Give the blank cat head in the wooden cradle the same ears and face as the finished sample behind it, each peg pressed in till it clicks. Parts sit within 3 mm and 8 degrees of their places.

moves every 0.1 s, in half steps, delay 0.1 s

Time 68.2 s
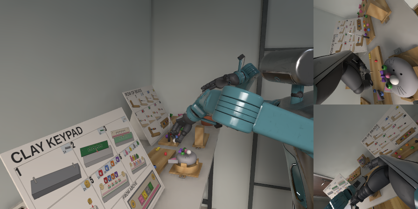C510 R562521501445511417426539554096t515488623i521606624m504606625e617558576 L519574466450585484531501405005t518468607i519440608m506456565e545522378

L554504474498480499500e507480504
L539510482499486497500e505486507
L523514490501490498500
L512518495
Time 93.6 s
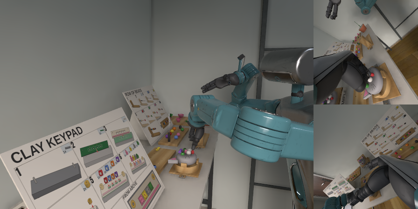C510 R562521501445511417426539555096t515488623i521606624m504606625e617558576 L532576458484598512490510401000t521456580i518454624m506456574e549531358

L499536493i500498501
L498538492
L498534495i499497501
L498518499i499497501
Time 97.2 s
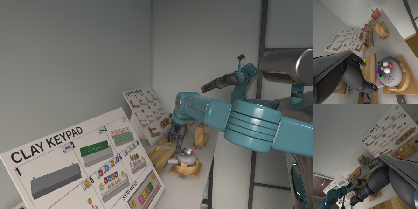C510 R562521501445511417426539555096t515488623i521606624m504606625e617558576 L515574460486599508518510402045t515495625i515413626m506456574e547529364

L472502492502462496500t500489500i500512500e506476506
L472502492500462496500t500489500i500511500
L472504492501462494500t500491500i500505500
L472506492501460494500t500502500
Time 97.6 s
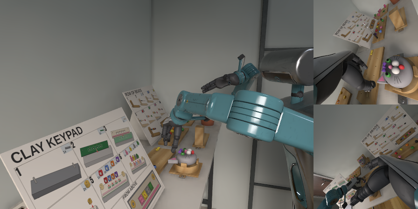C510 R562521501445511417426539555096t515488623i521606624m504606625e617558576 L509574458488599504548510413025t515481625i515427625m506456574e548523365

L473508490500460496500t500498499i500506499m500500498
L474508493500462496500t500499500i500502500m501500500
L472508492501462494500t500495500m500500501
L473512490501460494500t500498500i500501500m500500501e499488520
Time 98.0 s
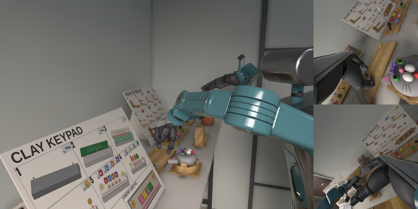C510 R562521501445511417426539555096t515488623i521606624m504606625e617558576 L504576456491600502569508428022t515481624i515430625m507456573e548522367

L475514491500460496500t501494499i501506499m500500498
L476512494502462496500t500499500i500501500m499500500
L474514493500462496500t500495499i500503499m500500499
L475516491500462496500t500501501i499497501m500500501
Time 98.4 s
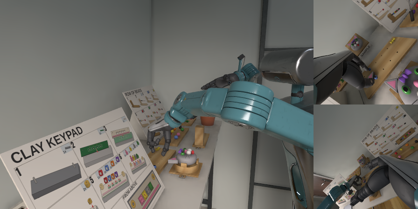C510 R562521501445512417426539555096t515488623i521606624m504606625e617558576 L498579454495600500588505453017t515476624i516432625m506457573e546520374

L477516492500462496500t500501500
L475516491501462494500m500500501
L477516492501462494500i500499500e495500531
L480518494500466496500e496498529
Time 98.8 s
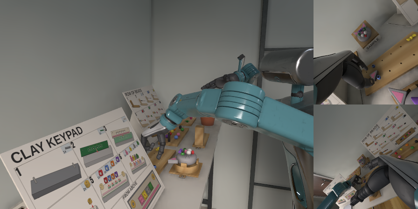C510 R562521501445512417426539555096t515488623i521606624m504606625e617558576 L493583452499600500598501480019t515477624i515430626m506457574e545521380

L488520498500480500500e496502520
L494524499500494500500
L498516499
L500506500500500500500
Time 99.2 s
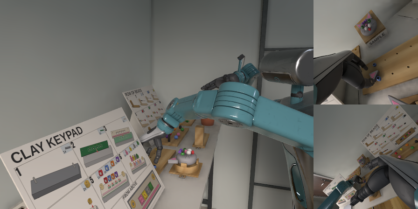C510 R562521501445512417426539555096t515488623i521606624m504606625e616558576 L491587452500600500599500489019t515477624i515430626m506457574e544522382

hold
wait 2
L500508500
L502514501
L502518501
